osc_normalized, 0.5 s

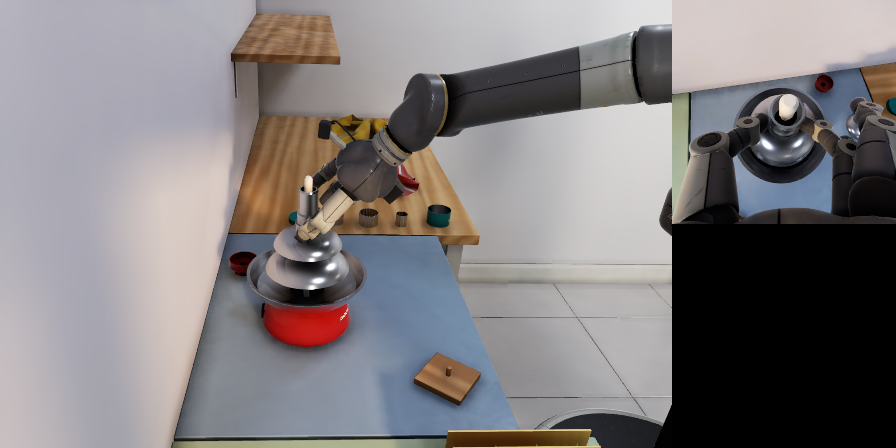R 793 1 204, 63 -14 -76, -20 -98 1, 37, tips 0 -32 175, 30 95 176, 0 28 177, -30 95 176. Base. Camera 783 826 628, -3 -89 -46, -100 2 4

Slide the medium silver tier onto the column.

[0.002, -0.001, -0.008, 0.000, 0.000, 0.000, 0.29, 0.000, -0.154, 0.029, 0.000, 0.052, -0.026, 0.000, 0.201, 0.046, 0.000, 0.050, -0.020, 0.000, 0.000, 0.000]
